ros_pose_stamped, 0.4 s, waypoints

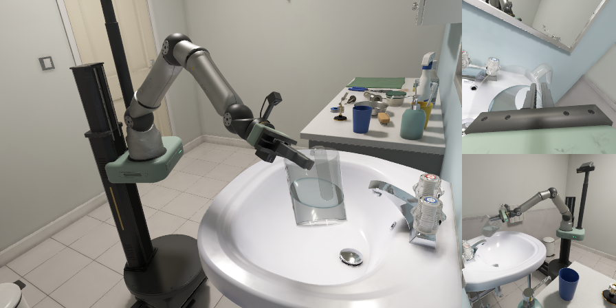R 663 -525 1049, 69 -69 -22, -52 -68 51, 10. Base. Camera 626 -1073 1319, -18 90 -40, 98 16 -10
pose: {position: {x: 0.6628, y: -0.5246, z: 1.0493}, orientation: {x: 0.775, y: -0.093, z: 0.491, w: 0.387}}
gripper: {position: 0.0097}
base: {forward: 0.0000, left: 0.0000, turn_left: 0.000}

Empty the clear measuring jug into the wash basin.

pose: {position: {x: 0.6606, y: -0.5165, z: 1.0473}, orientation: {x: 0.743, y: -0.067, z: 0.505, w: 0.433}}
gripper: {position: 0.0000}
base: {forward: 0.0001, left: 0.0002, turn_left: 0.000}
